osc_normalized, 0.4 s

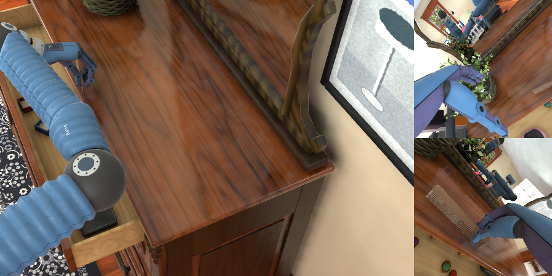R 659 327 46, 31 -12 -94, 94 -9 32, 2, tips 15 27 144, 23 44 142, 6 45 140, -10 46 137. L 677 564 251, 0 0 -100, -100 0 0, 116, tips 15 27 139, 23 -111 142, 6 -111 142, -11 -112 137. Camera 439 -726 1058, 32 56 -77, 89 -46 4

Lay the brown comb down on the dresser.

[0.222, -0.001, -0.026, 0.038, 0.408, 0.113, 1.00, 0.000, 0.000, 0.000, 0.000, 0.000, 0.000, 0.000, 0.000, 0.000, 0.000, 0.000, 0.000, 0.000, -0.001, 0.000, 0.000, 0.000, 0.000, -1.00, 0.000, 0.000, 0.000, 0.000, 0.000, 0.000, 0.000, 0.000, 0.000, 0.000, 0.000, 0.000]
